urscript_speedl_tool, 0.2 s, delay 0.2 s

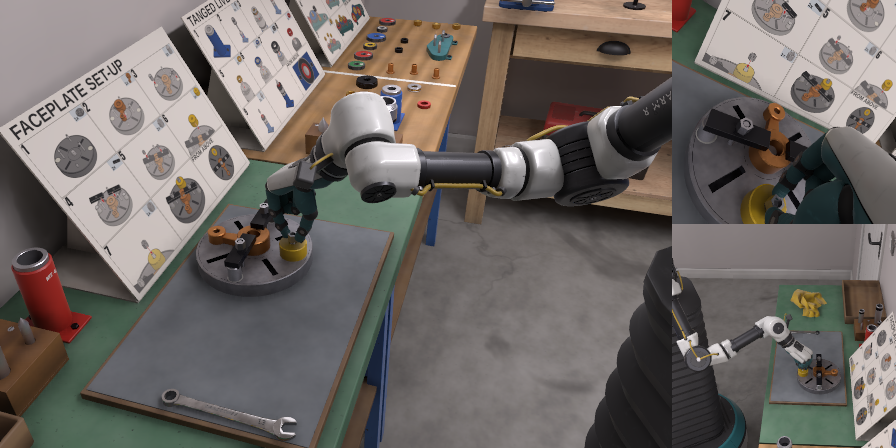R -64 554 748, -1 100 -1, -84 0 54, 1, tips 15 35 124, 17 58 126, 6 44 64, -10 41 57, -21 40 52. Base. Camera 633, 0 58 81, 100 0 0

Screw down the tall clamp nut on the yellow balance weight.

speedl(in_tool([0.001, 0.000, 0.002, -0.01, 0.00, 1.94]), a=5)
rq_move(254)
set_thumb([0.000, 0.000, 0.000])
set_index([0.000, 0.000, 0.000])
set_middle([0.000, 0.000, 0.000])
set_ring([0.000, 0.000, 0.000])
set_little([0.000, 0.000, 0.000])
set_base([0.000, 0.000, 0.00])
